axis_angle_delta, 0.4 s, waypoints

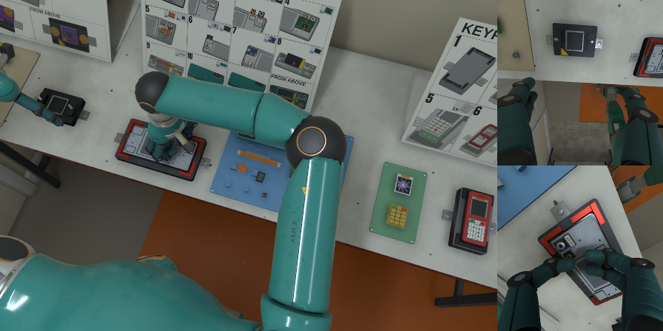R 433 97 886, -3 1 -100, -86 50 3, 12, tips 0 -15 130, 12 14 131, -12 14 130. L 380 393 990, 1 -1 -100, 0 -100 1, 126, tips 0 75 145, 12 -74 147, -12 -74 147. Base. Camera 134 -175 1794, 31 10 -94, 29 -96 -1

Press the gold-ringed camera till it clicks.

right position: 0.0 0.0 -0.6; rotation: 0.80 -0.35 0.49 0.9; gripper: 1.2; thumb: 0.0 -0.1 0.0; index: 0.0 0.0 0.0; middle: 0.0 0.0 0.0
left position: 0.0 0.0 0.0
base: 0.0 0.0 0.0
